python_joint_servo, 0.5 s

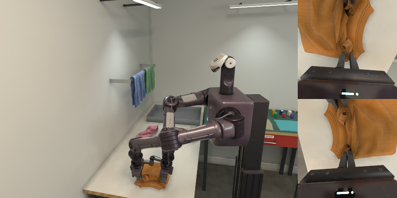R joints 89 -15 -121 78 -71 -3 14, 408 68 838, 15 -18 -97, -18 -97 15, 3. L joints 84 17 -115 66 -52 17 -46, 551 49 836, -5 -27 -96, 17 94 -28, 14. Torso joints 776. Base. Camera 375 1167 1713, 9 -95 -31, -100 -8 -4
right.servo_j([1.545, -0.268, -2.116, 1.359, -1.231, -0.054, 0.251])
right.gripper.move(0.003)
left.servo_j([1.472, 0.290, -2.009, 1.157, -0.906, 0.297, -0.805])
left.gripper.move(0.014)
torso.move(0.776)
base.move(0.000, 0.000, 0.000)

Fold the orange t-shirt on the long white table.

right.servo_j([1.542, -0.201, -2.091, 1.425, -1.131, -0.124, 0.262])
right.gripper.move(0.019)
left.servo_j([1.504, 0.241, -2.051, 1.143, -0.977, 0.243, -0.780])
left.gripper.move(0.019)
